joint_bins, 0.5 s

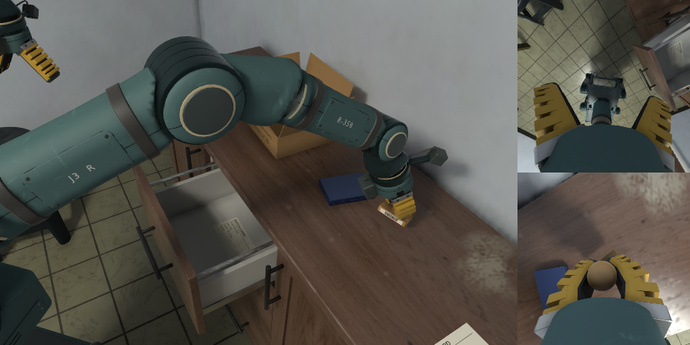R joints 39 50 -18 60 -9 32 21, 523 -737 303, 20 -38 -91, -89 -45 0, 13. L joints -23 32 -6 100 -19 55 30, 534 62 450, 0 0 -100, 0 -100 0, 87. Torso joints 91. Camera -65 -608 865, 72 19 -67, 27 -96 1

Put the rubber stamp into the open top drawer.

50 113 64 201 113 114 243 0 128 128 128 128 128 129 128 254 127
